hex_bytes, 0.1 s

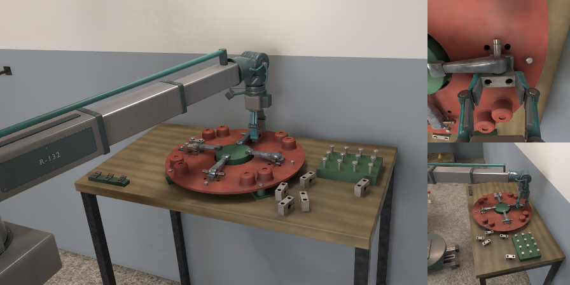R 88 588 1373, 0 100 0, 45 0 89, 49. Camera 1468, -4 41 91, 100 9 0

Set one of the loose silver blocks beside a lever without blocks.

800800800800800800635
